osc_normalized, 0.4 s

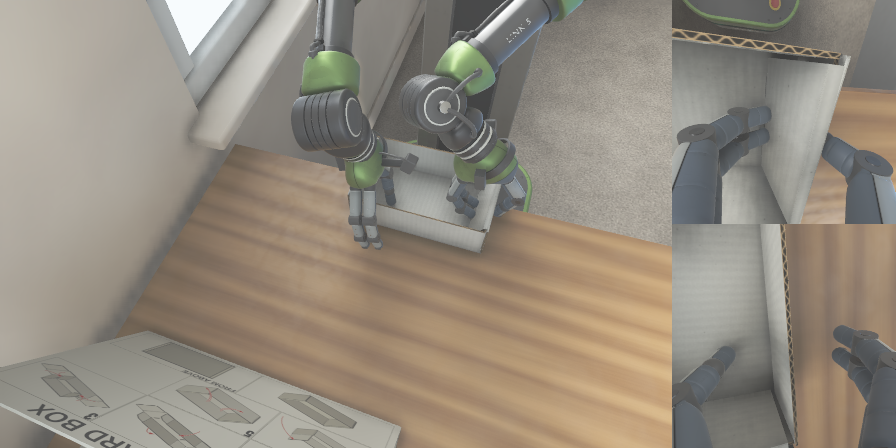R 466 -52 34, 24 28 -93, 97 0 25, 92, tips 0 -56 145, 12 54 147, -12 54 147. L 393 106 27, 0 16 -99, -1 99 16, 23, tips 0 21 143, 12 -19 144, -12 -20 144. Base. Camera 871 96 704, -47 -27 -84, -36 93 -10

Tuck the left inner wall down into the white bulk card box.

[0.000, 0.000, 0.000, 0.000, 0.000, 0.000, -0.59, 0.000, 0.000, 0.000, 0.000, 0.000, 0.000, 0.000, 0.000, 0.000, 0.000, 0.048, 0.008, -0.046, -0.006, -0.001, 1.00, 0.000, -0.035, -0.007, 0.000, 0.045, -0.008, 0.000, 0.039, -0.008, 0.000, 0.000, 0.000]
